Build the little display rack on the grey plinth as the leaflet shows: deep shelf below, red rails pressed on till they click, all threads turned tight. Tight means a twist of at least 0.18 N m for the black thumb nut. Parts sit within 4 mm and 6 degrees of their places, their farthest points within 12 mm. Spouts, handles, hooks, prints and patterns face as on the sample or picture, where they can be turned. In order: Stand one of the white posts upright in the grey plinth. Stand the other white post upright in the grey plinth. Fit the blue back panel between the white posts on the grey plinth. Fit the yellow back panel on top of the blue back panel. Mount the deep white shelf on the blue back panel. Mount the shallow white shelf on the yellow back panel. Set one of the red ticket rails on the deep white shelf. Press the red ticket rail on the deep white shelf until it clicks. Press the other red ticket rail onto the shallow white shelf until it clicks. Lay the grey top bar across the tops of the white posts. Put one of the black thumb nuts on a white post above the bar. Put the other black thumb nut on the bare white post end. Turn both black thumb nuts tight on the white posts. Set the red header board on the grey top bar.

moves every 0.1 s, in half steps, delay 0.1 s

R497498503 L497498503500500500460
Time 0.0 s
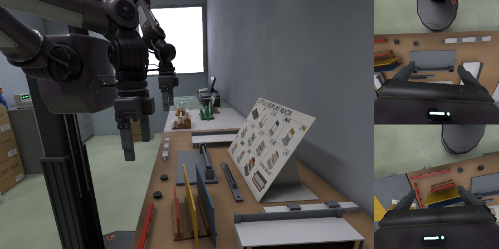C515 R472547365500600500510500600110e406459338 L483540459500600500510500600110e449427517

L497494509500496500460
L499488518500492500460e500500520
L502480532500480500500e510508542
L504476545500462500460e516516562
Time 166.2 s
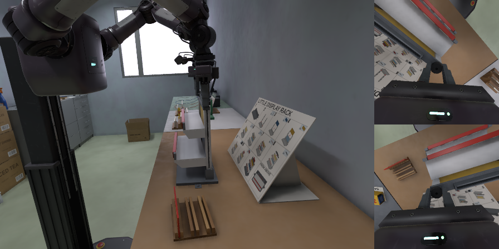C515 R518533424502600500520500598028e468445370 L517532484500600500441500581028e460432527

hold
hold
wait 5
R497498500500500500511 L497498503500500503511
hold
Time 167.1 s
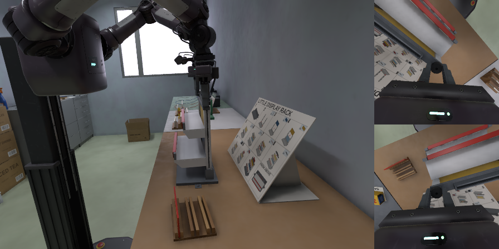C515 R518533424502600500520500598028e468445370 L517532484501600500441500581028e460432527

L496498502500500500500
hold
L497498500
hold
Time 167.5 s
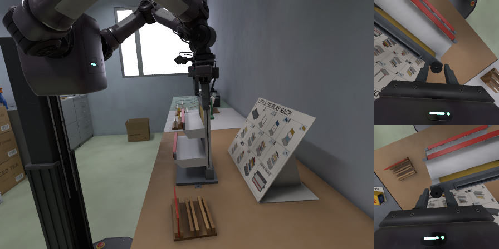C515 R518533424502600500520500598039e468445370 L517532484500600500441500581039e460432527

R497500500499476499500 L497500500500476500500
R497500500499432499500 L497498500500434500500
R497498500497404500500 L497498500500406500500
R497498500497396500500e496478516 L497500500500396500500
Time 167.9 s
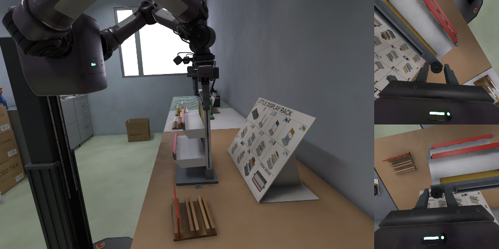C515 R518533424502600500496500600039e468445370 L517532484500600500424500565039e460434528

R496498502497396500500 L497500500500394500500
R497498500497396500500 L497498500500396500500
R497498500499396501500e493478519 L497498500500396500500
R497498500499396501500 L497498500500396500500
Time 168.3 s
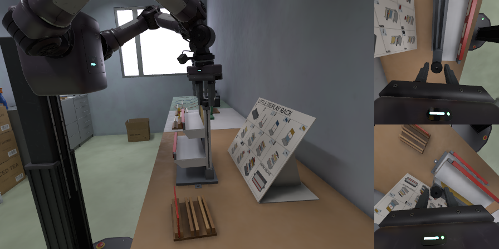C515 R518533424502600499432502573039e467440372 L517532484500600500400500499039e463439531

R497498500497396500500e500496508 L497498500500396500500
R497498500499396499500e506508500 L497500500500396500500e506508497
R497500497499394499500 L497500500500394500500
R497500497497394500500e503502506 L496498499501394499500e501500493
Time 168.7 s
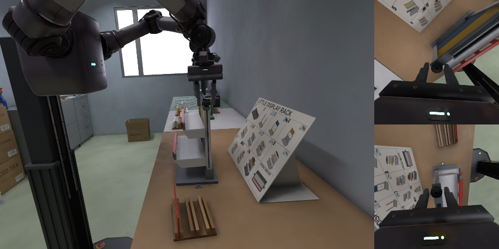C515 R518533424502600500400502492039e466437374 L517532484500600500438500421039e464443533

R497498500497396500500 L496500502500396500500e503498491
R497498500497396500500e504506504 L497498500500396500500e503498491
R497498500497396500500e507510501 L497498500500394500500
R497500500497396500500e504506504 L497498500500396500500e504502493
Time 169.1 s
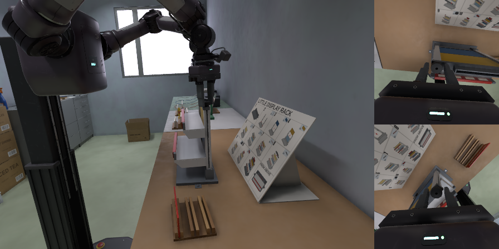C515 R518533423502600500430501429039e465437374 L517532484500600500505500400039e464443533

R497498500499394499500e503502506 L497500500500396500500
R497498500497394500500e503502506 L497498500500396500500e503500491
R497498500497396500500e504506504 L496498502500394500500
R497498500499396501500 L497498500500394500500e503500491
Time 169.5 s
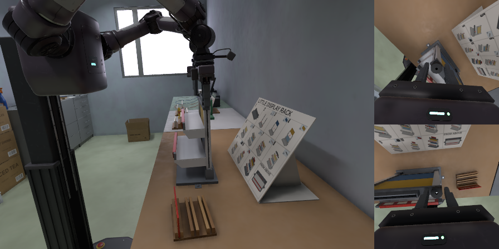C515 R518533424502600499513499401039e465437374 L517532484500600500582500442039e464443533

R497498500499396501500e504504504 L497500500500396500500
R497498500499396499500 L497498500500396500500e504498490
R497500497499396499500e504504504 L497500500500394500500
R496498499497394500500e504508504 L496498499500396500500e504502493
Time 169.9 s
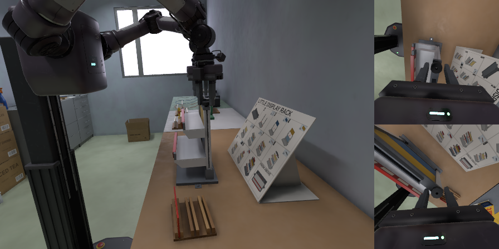C515 R518533424502600500574499433039e465436374 L517532484500600500600500509039e464443533

R497498500497394500500e504506507 L497498500500396500500e504504493
R497498500497396500500e503500508 L497498500500394500500e503500491
R497498500497396500500e503500508 L496500502500394500500
R497500500497396500500 L496498502500396500500e506504494
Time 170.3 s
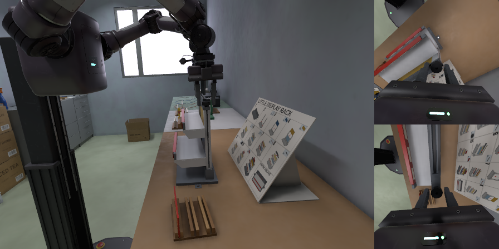C515 R518533424502600500599498517039e465437374 L517532484500600500554500584039e464443533

R497500500497420500500 L497498500500420500500
R497498500500462500500 L497498500500462500500e503500491
hold
hold
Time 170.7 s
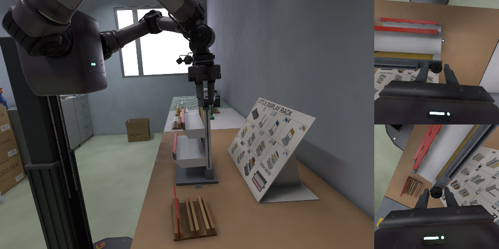C515 R518533424502600500574499567039e464435375 L517532484500600500500500600039e464443533

R497498500500500500461 L497498497500502500461
hold
hold
hold
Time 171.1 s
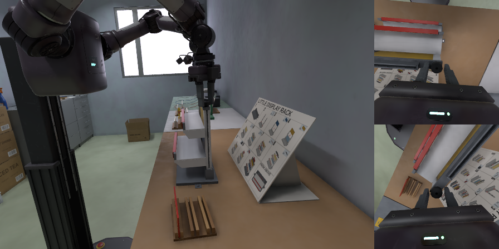C515 R518533424502600500573499568039e464435375 L517532484500600500500500600039e464443533

hold
hold
R497498500500524500500 L497500500500524500500
R497498500501568499500 L497500500500566500500
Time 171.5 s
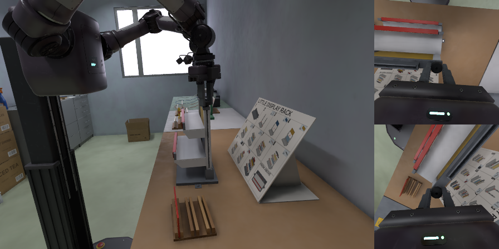C515 R518533424502600500573499568028e464435375 L517532484500600500500500600028e464443533

R497498500503596500500 L497500500500596500500e497482486
R497498500503602500500 L497500500500604500500
R496498499503604500500 L497500500497604500500
R497498500503606500500 L496500502497606500500
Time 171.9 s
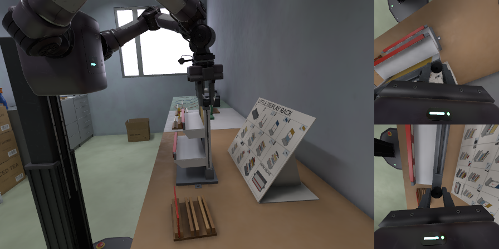C515 R518533424502600500599498511028e466439373 L517532484500600501560499580028e463439531

R497498500503604500500 L494500500499606501500e501494490
R497498500503604500500e507514501 L496500499499604501500e506506494
R497498500501604499500e503504506 L496500499499604501500
R496498502501604499500e503502506 L494500500499606501500e504504493
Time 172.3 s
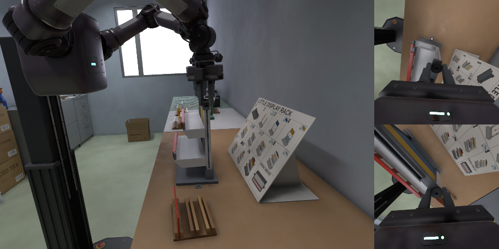C515 R518533423502600500576499436028e468443371 L517532484501600501599499512028e462437530

R497498500501590499500e502498507 L494500500500590503500
R497498500501560499500 L497500500500560503500e507506493
R497498500501540499500 L496498502499542501500e508512497
R497498500501536499500 L496498502499536501500
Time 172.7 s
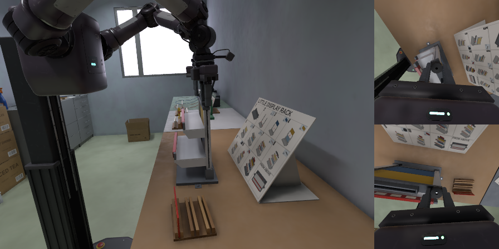C515 R518533424502600500522499402028e468443371 L517532484501600500586499449028e462436530

R497498500501534499500 L496500502500534503500
R497498500501534499500e503500506 L496500499501534501500
R497498500501550499500e502492510 L496500499500550500500e507510496
R497498500501578499500 L496500502499580501500
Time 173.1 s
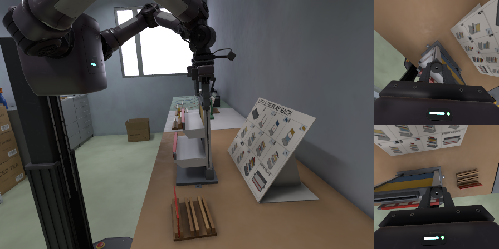C515 R518533423502600500495500400028e468444370 L517532484501600500569500428028e461436530

R496498502501598499500e503500506 L496500502500598503500e506508494
R497498500503604500500e502498507 L497500500501604501500e507510496
R497498500503606500500e502498507 L497500500500606500500e506506494
R497498500501606499500 L497500500499606501500e506506494
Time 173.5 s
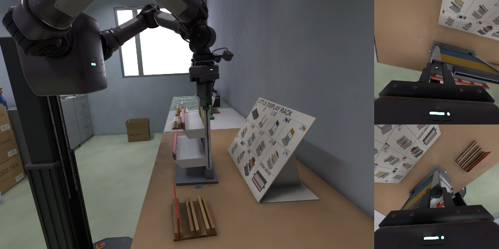C515 R518533423502600500433501426028e468443371 L517532484501600500507500400028e462437530

R497498500501604499500e503502506 L497500500499604501500
R497498500503604500500e503500506 L497500500499604501500e506504494
R497498500501604499500e502498507 L494498500499606501500e506508497
R497498500501606499500 L494500500499606501500e506508497
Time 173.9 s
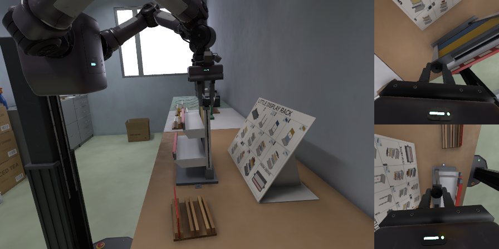C515 R518533423502600500400502497028e468443371 L517532484501600501433501426028e462436530

R497498500501606499500e503504506 L496500499499606501500e504506496
R497498500501604499500e503502506 L496500499500606503500e506504494
R497498500501604499500e502498507 L496500499500606503500e507508496
R497498500503604500500e503502506 L497500500499604504500
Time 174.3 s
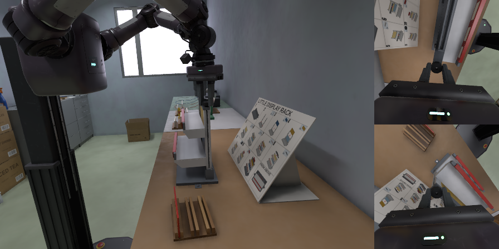C515 R518533424502600500429502570028e468444370 L517532484501600501400501498028e462437530

R497498500501604499500 L496498502499604504500
R497498500501606499500 L494498500500606503500
R497498500501582499500e506514500 L496498502501582501500
R497498500501538499500 L496498502501538501500
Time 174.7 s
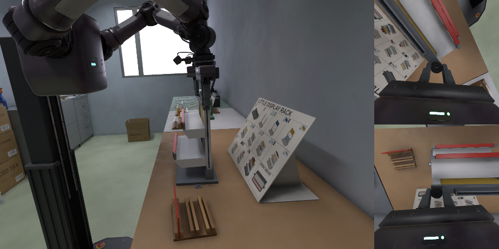C515 R518533424502600500502500600028e469446370 L517532484501600500430501571028e460434528

R497498500
hold
hold
R497498500500500500511 L496498502499500501511
hold
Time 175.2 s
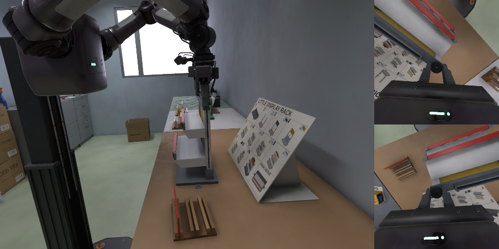C515 R518533424502600500519500598028e469447369 L517532484501600500443500582028e460433527

L497498500501500501500
hold
hold
hold
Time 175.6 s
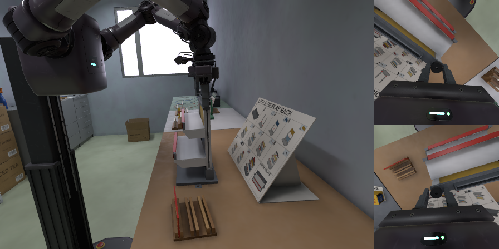C515 R518533424502600500519500598039e469447369 L517532484500600500443500582037e460433527

R497500500499476499500 L497500500500478500500
R497500500499432499500 L497500500500440500500
R497498500497404500500e498482514 L496500502500416500500
R497498500497398500500 L496498502500408500500
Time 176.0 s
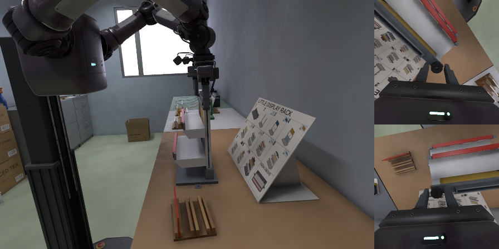C515 R518533424502600500494500600039e468446370 L517532484500600500427500568039e461434528

R497498500497396500500 L496498502500406500500
R497500500497394500500e496480518 L499498501500406500500
R497498500497394500500 L497500500500408500500
R497498500497396500500 L497500500500408500500
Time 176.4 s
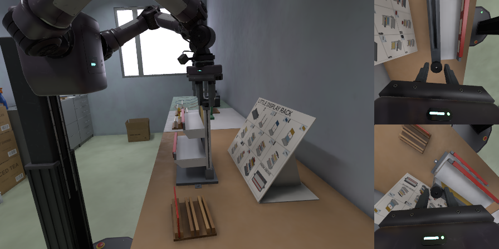C515 R518533424502600500424502565039e467441372 L517532484500600500400500503039e463439531

R497498500497396500500 L497498500500408500500
R497498500497396500500e500492511 L496498499500408500500e506508497
R496498499499396501500e504504504 L497498500501408499500
R496500499499396501500 L497498500501406499500e504502493
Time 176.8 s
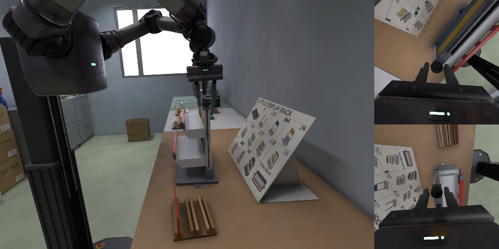C515 R519533424502600499400502491039e465437374 L517532484500600500423499437039e464443533

R497500500499396499500e504506504 L497500500500406500500e503500491
R497498500499394499500 L497498500500408500500
R496498499497394500500e504504504 L499498499500408500500e504502493
R497498500497396500500e506506506 L497500500500406500500
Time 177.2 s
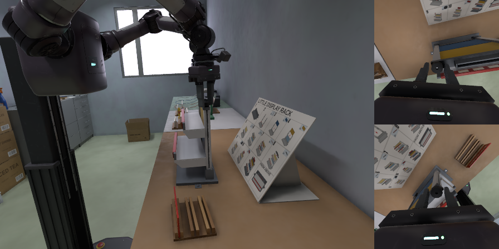C515 R518533423502600500438501421039e465437374 L517532484500600500483500401039e464444533

R497500500497396500500e504504507 L497498500500406500500e503500494
R497498500499394499500e504506504 L496500502500406500500
R497498500499396499500 L497498500501408499500e503498491
R497498500497396500500e504502507 L496500499500408500500e503498491
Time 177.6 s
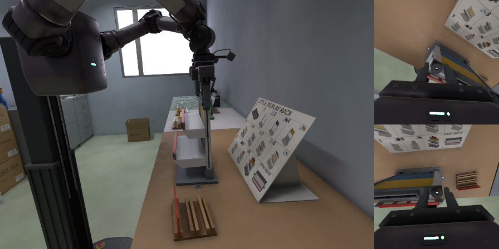C515 R518533424502600500514499401039e465437374 L517532484500600500553500415039e464444534

R497498500497396500500 L496496499500408500500e504502493
R497500497497396500500e504508504 L497498500500408500500e504504493
R497498500497394500500e507510501 L499500501500406500500
R497498500499396501500e506506506 L497500500500406500500e504502493
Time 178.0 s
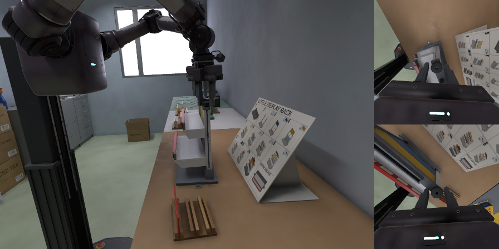C515 R518533424503600499581498442039e465437374 L517532484500600500595500470039e464443533

R497498500497396500500e503500508 L497498500500408500500
R497500500497394500500e502502507 L497496500500408500500e503498491
R497498500497394500500 L496500502500406500500
R497498500497396500500 L494498500500406500500e504500493
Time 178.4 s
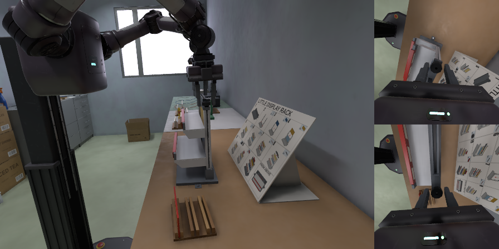C515 R518533424502600499600498508039e465437374 L517532484500600500595500532039e464443533

R497498500500420500500 L496500502500428500500
R496500499500462500500 L497498500500466500500e503498491
hold
hold
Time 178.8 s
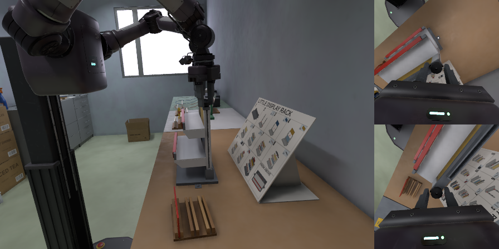C515 R518533424502600500573498568039e464433376 L517532484500600500561500579039e464443533

R497498500500500500461 L499498499500502500461
hold
hold
hold
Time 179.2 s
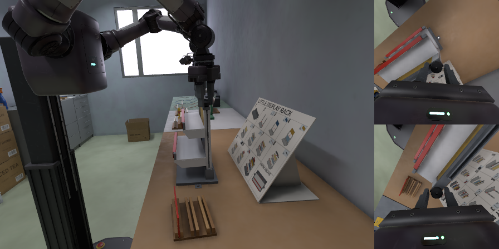C515 R518533424502600500572499569039e464433376 L517532484500600500560500580035e464442533

hold
hold
hold
hold
R497498500500526500500 L497500500500522500500
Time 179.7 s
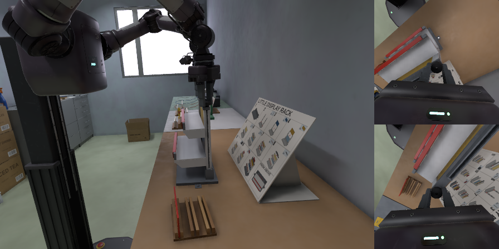C515 R518533424502600500572499569028e464433376 L517532484500600500560500580028e464442533

R499498499501570499500 L497500500500562500500
R499498499503598500500 L497500500500590500500
R499498499503608500500 L497500500499596499500e495480485
R497498500503608500500 L497500500499596499500
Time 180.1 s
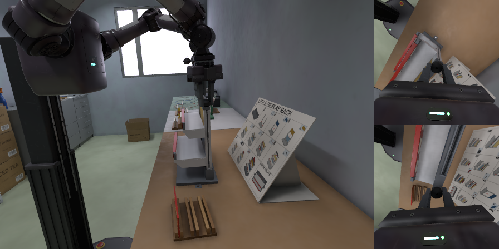C515 R518533424502600500595498530028e465437374 L517532484500600500587500549028e463440532

R497498500503608500500 L494500500500598500500e498492490
R497498500501608499500 L496500502499598501500
R497498500501608499500 L497500500499598501500e506508497
R496498499503608500500e504508501 L496500499499598501500
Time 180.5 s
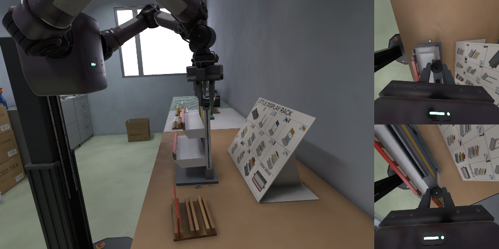C515 R518533424502600500586498449028e467442371 L517532484500600500597500476028e462437530

R497498500503608500500e503502506 L494500500499598501500e504506496
R496498502501608499500e503500508 L494500500499598501500
R496498502501608499500e503502506 L497500500499598501500e506506494
R496498502501608499500e503500506 L497500500500598500500e507510496
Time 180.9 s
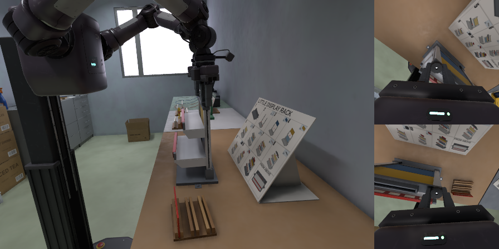C515 R519533423502600500521499402028e468443371 L517532484500600500555500416028e461436530

R497498500501608499500e504504504 L497500500500598500500e507508496
R496498502501606499500e503500506 L497500500499598501500e506504494
R496498502503608500500e503502506 L497500500499598501500e504504493
R497498500503608500500e502500507 L496500499499598501500e506508497
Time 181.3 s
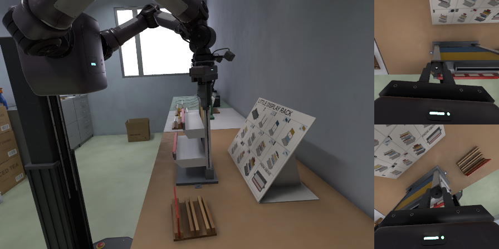C515 R518533423502600500442501419028e468443371 L517532484500600500482500402028e462437530

R497498500501608499500 L494500500499598501500
R496498502501608499500e503502506 L496500502499598501500e504506496
R497498500503608500500e502500507 L496500499499598501500
R497498500503608500500e502500507 L496500499499596501500e507510498
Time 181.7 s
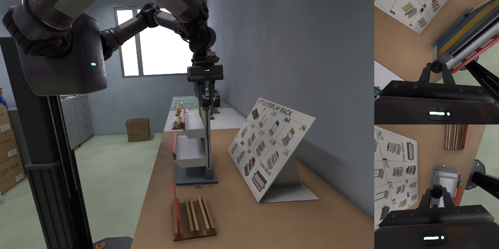C515 R518533423502600500401502488028e468444371 L517532484501600501420501441028e462437530

R497498500501610499500e504504504 L494500500499598501500
R497498503501608499500e503500506 L496500502497598503500e507506496
R499498501501608499500e503504506 L496500502500598503500
R499498501501584499500 L496500502500576503500
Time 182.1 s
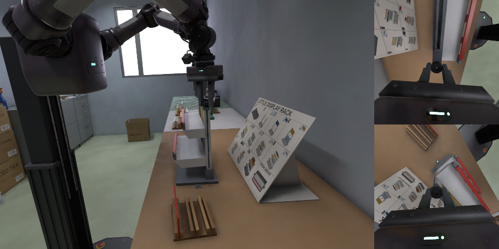C515 R518533423502600500424501565028e468443371 L517532484501600500401501511028e462437530

R497498500501542499500 L496498502500538503500
hold
R497498500500496500500 L497498500500496500500
hold
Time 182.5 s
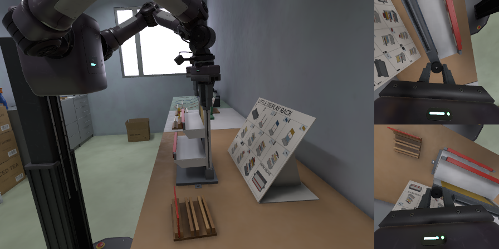C515 R518533423502600500453501588028e468445370 L517532484500600500410501543028e461435529

hold
hold
hold
R497498500500516500500e502492513 L497498500500518500500
R497498500500534500500 L497498500501534499500
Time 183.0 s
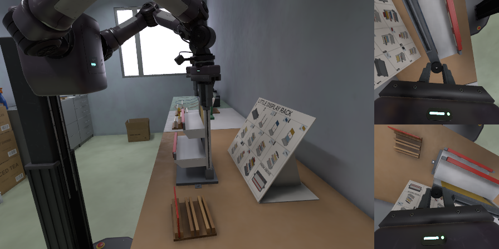C515 R518533423502600500453501588028e468445370 L517532484501600500410501543028e461435529

R496498502500528500500e502498510 L496498502501528499500
L496498502500512500500
hold
hold
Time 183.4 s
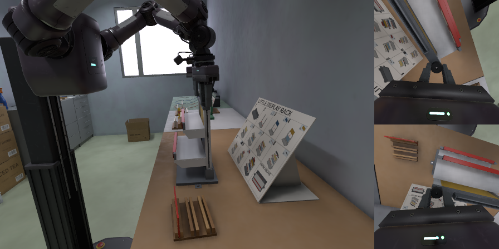C515 R518533423502600500466501594028e467443371 L517532484501600500417501555028e460434529

R497498500500504500511 L497498500500504500511
hold
hold
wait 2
R497500500
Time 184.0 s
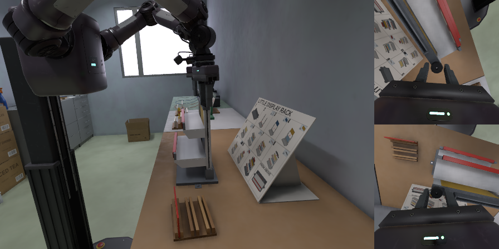C515 R518533423502600500467501594039e467443371 L517532484501600500417501556039e460434528

R497496500 L497494503
R497486500 L497486503
R497472500 L497476500
R496456499e492478509 L496466499
